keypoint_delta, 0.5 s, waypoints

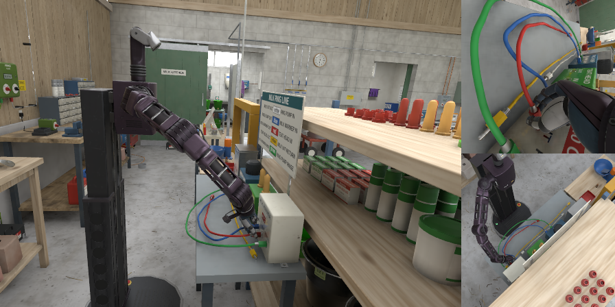R 115 522 898, 55 83 -11, -21 26 94, 16, tips 14 25 105, 21 54 106, 5 54 105, -9 36 47, -18 35 43. Base. Camera 1431, 1 24 97, 100 -6 0

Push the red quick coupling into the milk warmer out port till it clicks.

R477501499501497490500500505t499496500i500504500m500503500r500499503l500500501 B500500500
